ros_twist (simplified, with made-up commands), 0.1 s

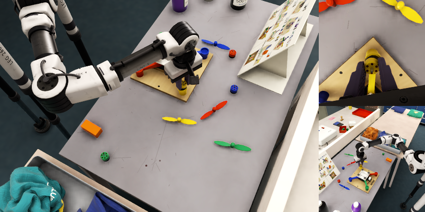R 721 49 69, 0 0 -100, -48 -87 0, 23. Base. Camera 965 -440 896, -29 40 -87, 87 48 -7

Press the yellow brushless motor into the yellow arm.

twist: {linear: {x: -0.002, y: 0.000, z: -0.020}, angular: {x: 0.00, y: 0.00, z: 0.00}}
gripper: {position: 0.000}
cmd_vel: {linear: {x: 0.000, y: 0.000}, angular: {z: 0.00}}
